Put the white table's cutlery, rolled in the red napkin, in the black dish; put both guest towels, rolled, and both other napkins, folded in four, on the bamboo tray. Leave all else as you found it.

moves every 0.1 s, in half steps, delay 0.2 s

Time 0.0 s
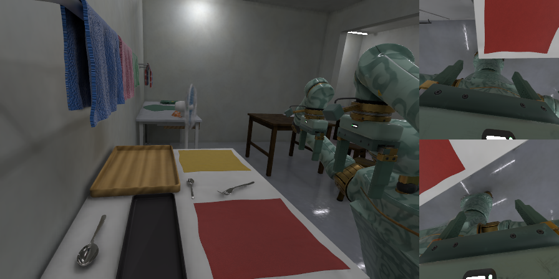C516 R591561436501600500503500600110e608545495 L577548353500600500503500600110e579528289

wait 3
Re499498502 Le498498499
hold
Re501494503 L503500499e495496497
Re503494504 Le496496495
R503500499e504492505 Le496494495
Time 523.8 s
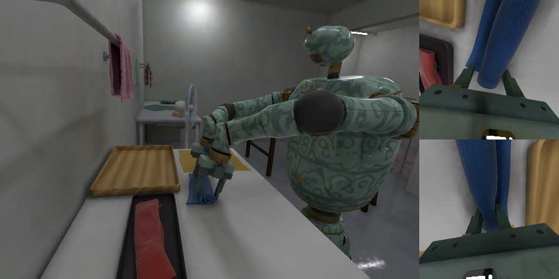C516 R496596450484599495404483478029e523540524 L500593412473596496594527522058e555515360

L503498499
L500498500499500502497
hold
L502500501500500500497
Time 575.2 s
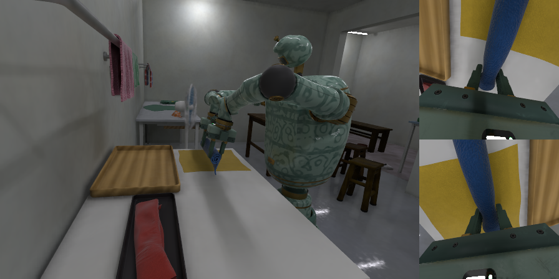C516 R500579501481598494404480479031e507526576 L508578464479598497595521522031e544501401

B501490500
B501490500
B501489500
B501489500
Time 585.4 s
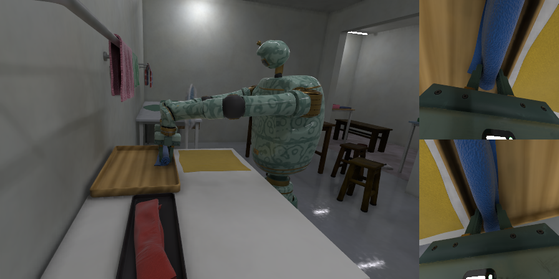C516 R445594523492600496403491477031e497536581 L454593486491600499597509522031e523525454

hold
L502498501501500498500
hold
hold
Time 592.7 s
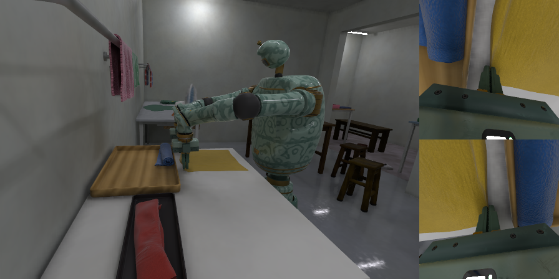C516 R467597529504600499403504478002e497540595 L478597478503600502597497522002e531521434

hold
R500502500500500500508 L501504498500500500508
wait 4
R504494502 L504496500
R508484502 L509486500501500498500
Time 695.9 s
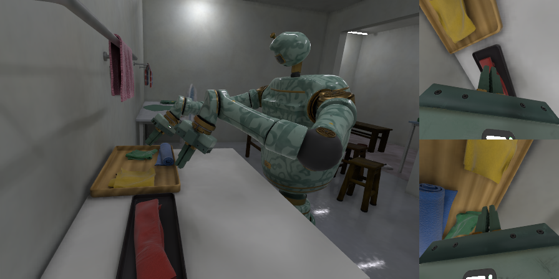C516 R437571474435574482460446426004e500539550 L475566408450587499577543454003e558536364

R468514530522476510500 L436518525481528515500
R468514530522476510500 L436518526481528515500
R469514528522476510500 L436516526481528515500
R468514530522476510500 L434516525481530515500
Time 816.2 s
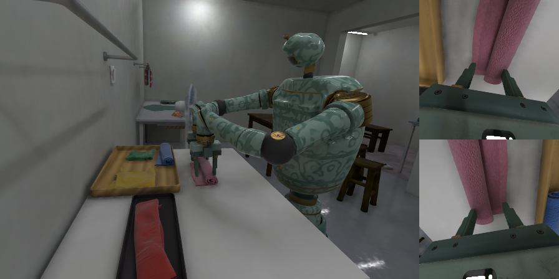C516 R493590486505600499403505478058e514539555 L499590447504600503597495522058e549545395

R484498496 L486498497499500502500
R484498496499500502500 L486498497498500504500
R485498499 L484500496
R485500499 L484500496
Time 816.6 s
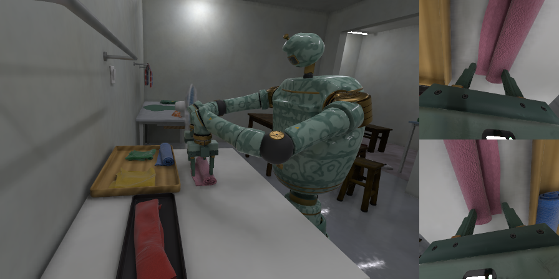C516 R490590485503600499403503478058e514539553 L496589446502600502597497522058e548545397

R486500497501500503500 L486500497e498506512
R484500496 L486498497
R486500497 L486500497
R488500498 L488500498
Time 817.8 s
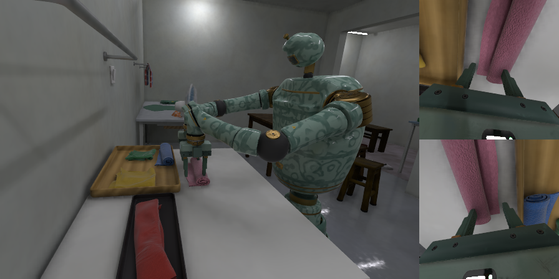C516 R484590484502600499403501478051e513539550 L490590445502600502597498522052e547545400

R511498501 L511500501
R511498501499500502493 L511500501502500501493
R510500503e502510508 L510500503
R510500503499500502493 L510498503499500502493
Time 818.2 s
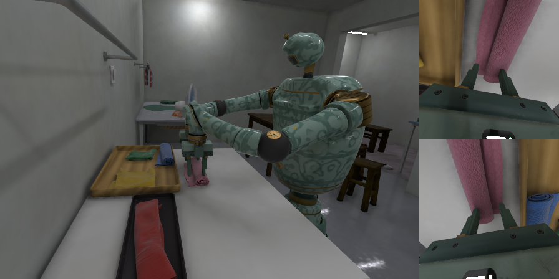C516 R485590484501600499403501478037e513539551 L492590445501600502597499522038e547545399

R510500503 L510498503
R508498502500500500496 L509498500500500500495
R506500501 L508500502500500500500
R504500500
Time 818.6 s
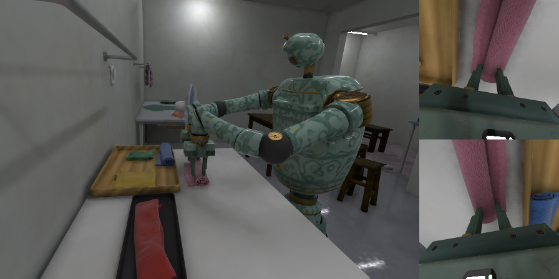C516 R487590484501600498403500478026e514540553 L494589446500600502597500522026e548546397

hold
hold
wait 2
R500500500501500503500 L500500500499500502500
R500502500500500504500 L500502500500500504500
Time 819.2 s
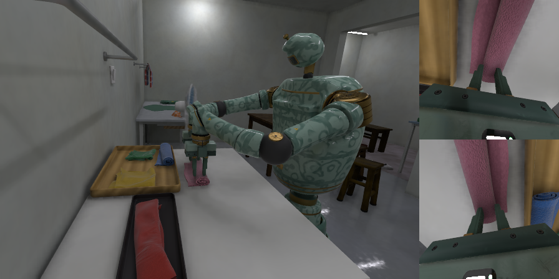C516 R488590484501600498403500478026e514540553 L494590446500600502597500522026e548546397

R498504499499500506500 L498504499500500504500
R496504498 L496504498500500504500
R494502499498500504500 L494504499
R492500498 L492502498499500502500
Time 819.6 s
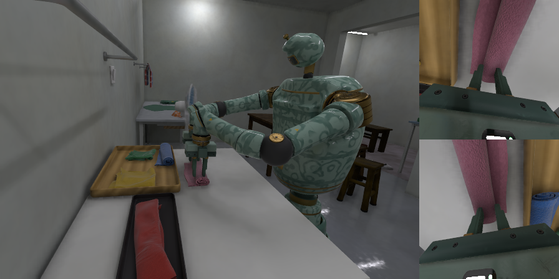C516 R487591484497600498403497478026e514541553 L493590446497600501597503522026e549547397

R491500500 L492500498
R492500498 L490500497499500502500
R492500498 L490500497
R492500498501500503500 L492500498
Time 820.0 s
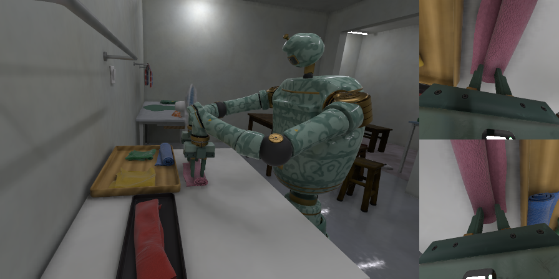C516 R485591484497600497403496478026e514541553 L491591445496600501597504522026e548547398

R491500500 L491498500499500502500
R491500500 L489498499
R492498498 L492500498
R495498497 L496500498
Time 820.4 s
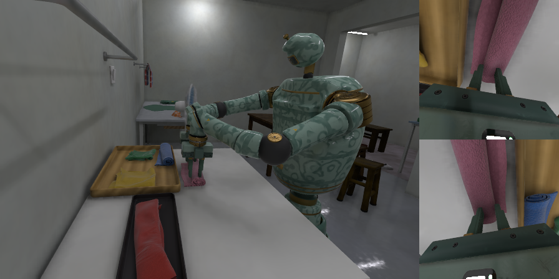C516 R483591484496600498403495478026e514541552 L489591445495600500597505522026e548546399

R498500499 L498500499
hold
hold
hold
R502492501
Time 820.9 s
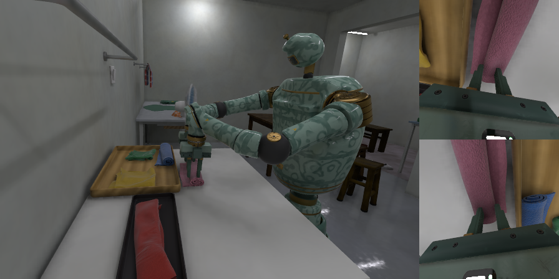C516 R482591483496600498403495478026e514541551 L488591445495600500597505522026e547546399

R501484503
R499480502
R500482500
R502488501
hold
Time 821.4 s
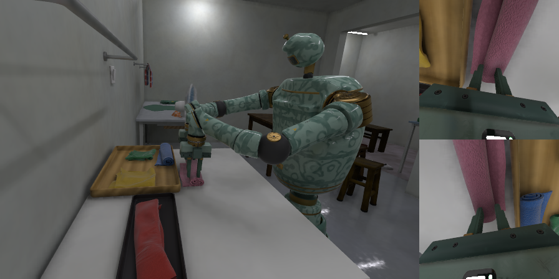C516 R482588483495600498403495478026e513539551 L488591445495600500597505522026e547546399

hold
hold
R503498499498500504540
R504498500498500508540
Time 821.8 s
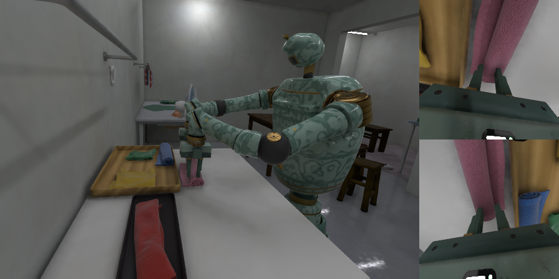C516 R482587484495600498403495478026e513539552 L488591445495600500597505522026e547546399

R508498502499500511540
R511500501498500512514
R509504500497500510500
R508508502498500508500
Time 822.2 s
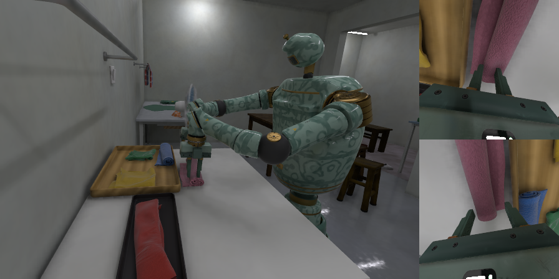C516 R484587484488599496403487478072e514539555 L488591445495600500597505522026e547546399

R506514501499500506500
R504518502
R502520501
R500522500
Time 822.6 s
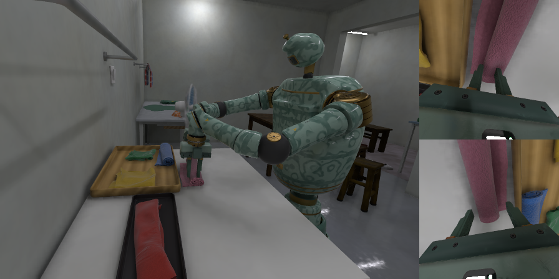C516 R485590484484599495404483478072e515542556 L488591445495600500597505522026e547546399

R500518500
R502512501
R502506501
hold
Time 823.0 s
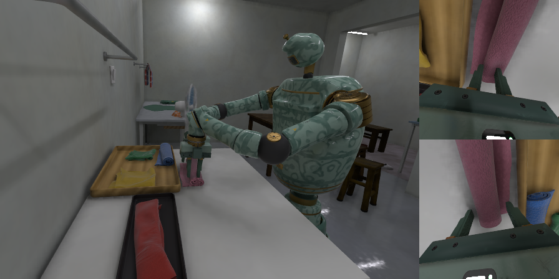C516 R485594484484599495404483478072e516544556 L488591445495600500597505522026e547546399

hold
R501500498499500502497
hold
R502500501500500500497
hold
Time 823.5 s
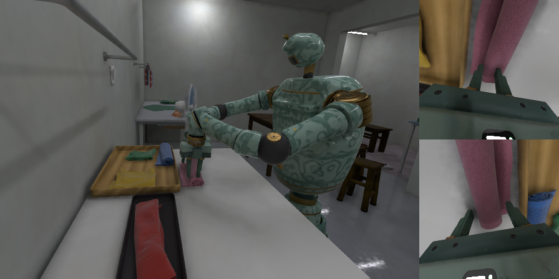C516 R485595484483598494404482478069e516545556 L488591445495600500597505522026e547546399

R500498500500500500497
hold
R500498500500500500497
hold
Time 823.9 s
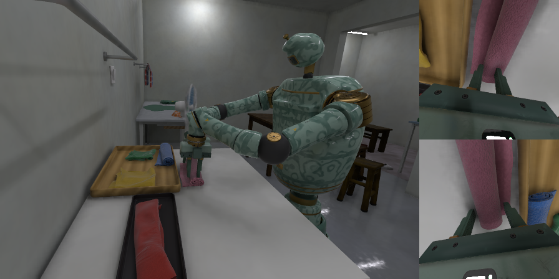C516 R485595484483598494404482478063e516545556 L488591445495600500597505522026e547546399

R502500501500500500497
hold
R503498499500500500497
R500498500
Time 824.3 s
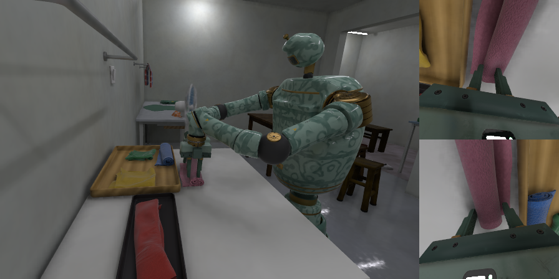C516 R485595484483598494404483478057e516545557 L488591445495600500597505522026e547546399

R500498500500500500497
hold
R500500500500500500497
hold
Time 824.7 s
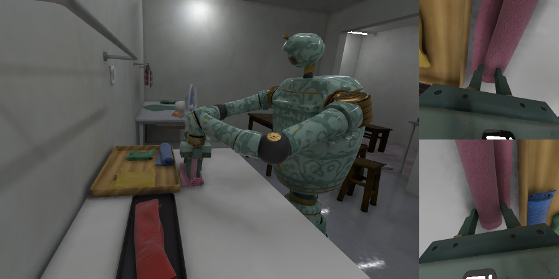C516 R485595484483598494404483478051e516544556 L488591445495600500597505522026e547546399

R503500499500500500497
hold
R502498501500500500497
R500498500
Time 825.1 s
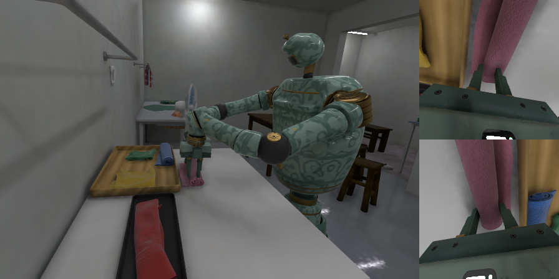C516 R485595484484598495404483478045e516545556 L488591445495600500597505522026e547546399

R500498500500500500497
hold
R500500500500500500497
hold
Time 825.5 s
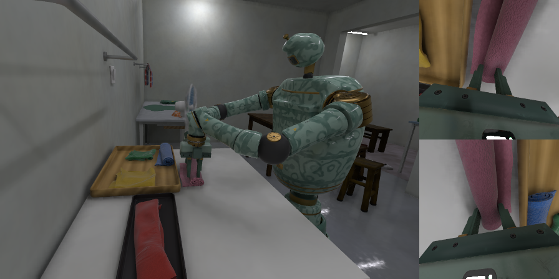C516 R485595484484599495404483478040e516544556 L488591445495600500597505522026e547546399

R502500501500500500497
hold
R502498501500500500497
hold
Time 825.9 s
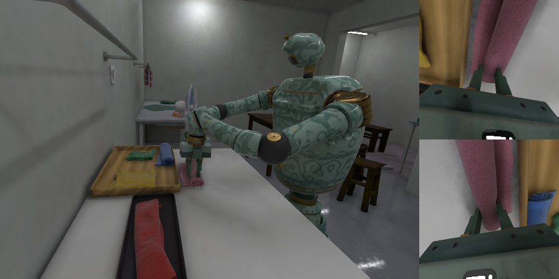C516 R485595484484599495404483478034e516545556 L488591445495600500597505522026e547546399

hold
R500500500
hold
R500502500
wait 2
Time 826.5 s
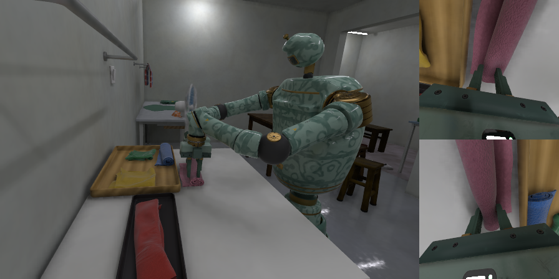C516 R485595484484599494404483478031e516545556 L488591445495600500597505522026e547546399

R503500499
R503502499
R500502500
hold
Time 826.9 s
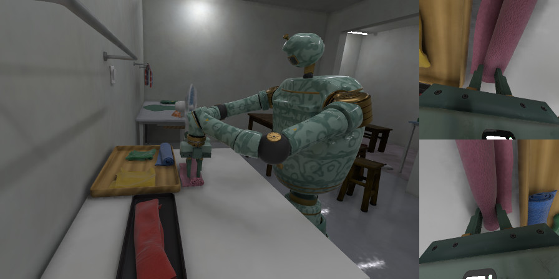C516 R485595484484599495404483478031e516545556 L488591445495600500597505522026e547546399

hold
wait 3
L502492501
L502484501
R502500501 L502480501
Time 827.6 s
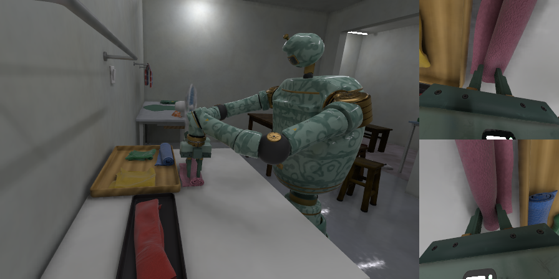C516 R485595484484599495404483478031e516545556 L489590445495600500597505522026e547546399

L502482501
L502488501
hold
hold
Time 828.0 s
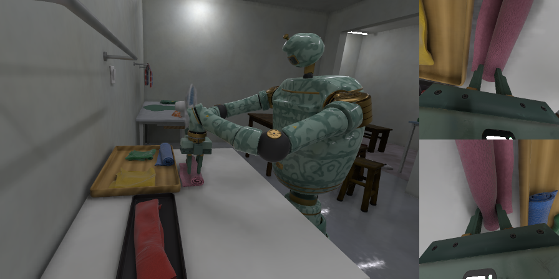C516 R485595484484599494404483478031e516545556 L489587445495600500597505522026e547544399

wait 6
L502498501500500504540
L506498501499500506540
L511498501497500510529
L512498502498500512500
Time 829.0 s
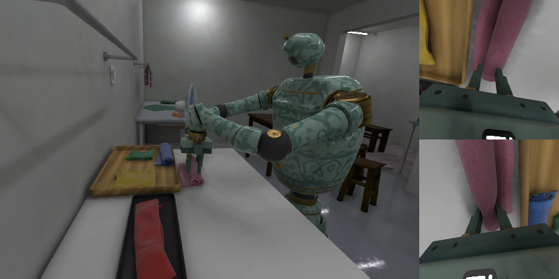C516 R485595484484599494404483478031e516545556 L489587445493600500597507523059e547545398

L512502502499500511500
L510506503498500508500
L508512502499500506500
L506518501500500504500
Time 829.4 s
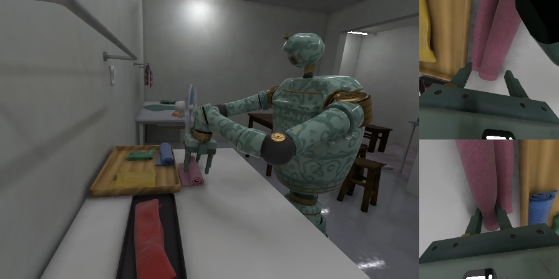C516 R485595484484599494404483478031e516545556 L491587445485599498596515522072e549547395

L502522501
L502524501
L502520501
L500514500
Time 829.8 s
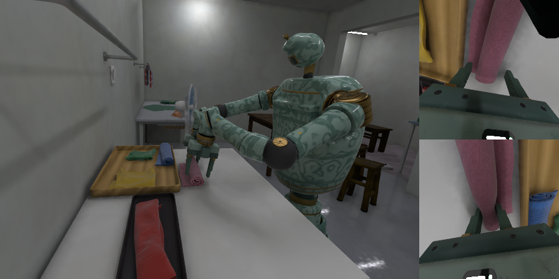C516 R485595484484599495404483478031e516545556 L492591446483598498596517522072e551550395

hold
hold
hold
L502498501499500502493
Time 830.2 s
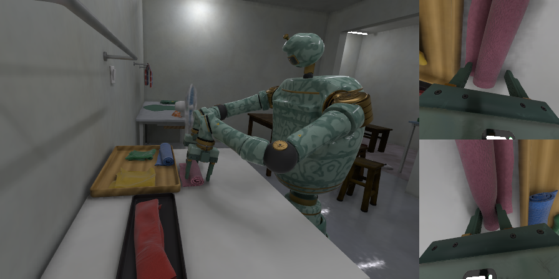C516 R485595484484599495404483478031e516545556 L492594446483598498596517522072e551551395

L502498501498500504500
L500498500499500506493
L500498500498500508500
L500498500497500510494
